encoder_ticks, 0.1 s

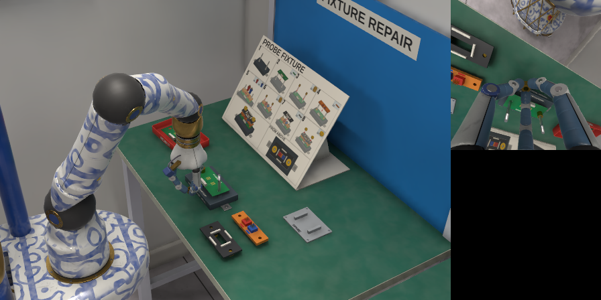R joints 51 25 80 129 -31 51 -50, 372 100 82, 0 0 -100, -14 99 0, 10, tips 0 -12 146, 11 6 146, -13 7 146. Torso joints 498. Base. Camera -8 -1093 1131, 30 75 -60, 93 -37 0
2633,2327,2955,3513,1694,2630,1483,10,0,-12,146,11,6,146,-13,7,146,498,0,0,2048

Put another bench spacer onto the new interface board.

2594,2351,2933,3427,1698,2698,1463,0,0,-4,142,0,1,140,-2,0,140,498,0,0,2048
